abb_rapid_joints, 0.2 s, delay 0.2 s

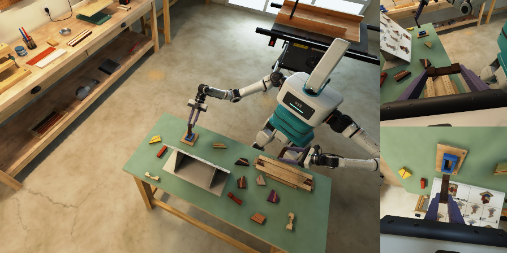R joints 50 29 5 69 -133 86 141, 684 -390 166, 64 32 -70, -49 87 -5, 23. L joints 86 90 -97 136 -58 37 -51, 346 144 169, 22 -80 -56, -96 -26 0, 95. Torso joints 387. Base. Camera 1267 309 1349, -38 -47 -80, -80 60 3
T_ROB_R: MoveAbsJ [49.8,29.1,4.5,69.2,-133.2,86.4,140.7], vmax, fine, tool0;
T_ROB_R: g_MoveTo 22.5;
T_ROB_L: MoveAbsJ [86.2,89.8,-97.4,135.7,-57.5,37.1,-51.2], vmax, fine, tool0;
T_ROB_L: g_MoveTo 94.8;
Set_torso [387.5];
Set_base [0.0,0.0,0.0];

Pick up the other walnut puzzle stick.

T_ROB_R: MoveAbsJ [48.7,28.4,4.9,67.9,-133.9,84.6,142.9], vmax, fine, tool0;
T_ROB_R: g_MoveTo 12.7;
T_ROB_L: g_MoveTo 85.0;
